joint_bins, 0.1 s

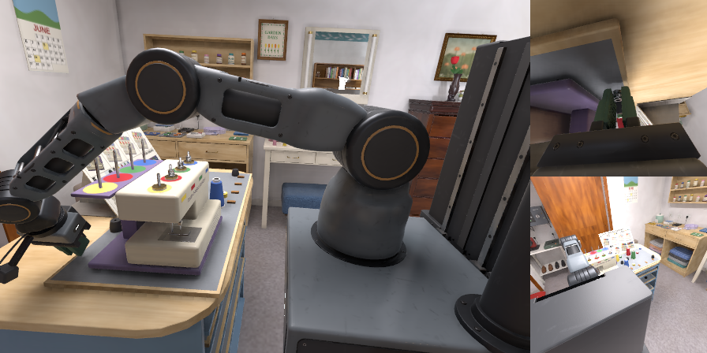R joints -4 71 59 -37 57 -66, 651 -53 47, 2 -50 -87, 100 5 0, 12. Torso joints 578. Base. Camera 198 402 406, 7 -94 -33, -100 -9 5

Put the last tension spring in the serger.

125 126 123 132 138 130 0 128 128 128 128
